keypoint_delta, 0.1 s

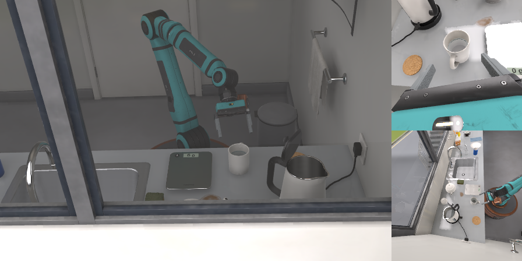R 83 1098 1525, 12 65 -75, -99 0 -16, 110. Camera 1216, -4 58 82, 100 6 0

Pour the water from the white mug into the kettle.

R500511485
